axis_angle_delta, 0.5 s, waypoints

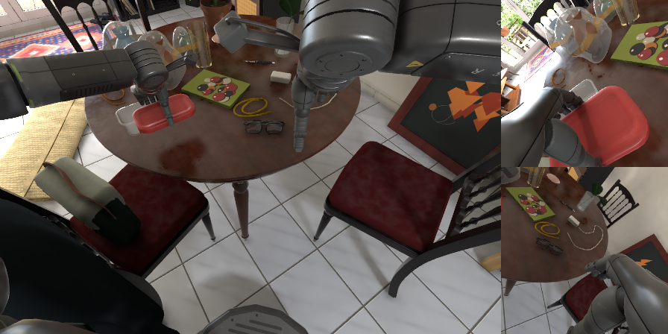R 431 6 1046, 0 0 -100, 100 0 0, 96, tips 15 -12 123, 21 106 124, 4 106 125, -13 107 122, -28 104 102. L 595 391 863, 0 0 -100, -71 -71 0, 96, tips 15 11 123, 21 -99 125, 4 -100 125, -12 -99 121, -28 -95 107. Camera 109 18 1326, 58 14 -80, 22 -98 -2

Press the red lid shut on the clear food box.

right position: 0.1 0.1 0.0; thumb: 0.0 0.0 0.0
left position: 4.8 11.4 0.3; gripper: 8.1; thumb: -0.1 -1.8 0.4; index: 0.0 0.9 0.1; middle: 0.0 0.5 0.1; ring: 0.1 0.3 0.0; little: 0.0 0.1 0.0
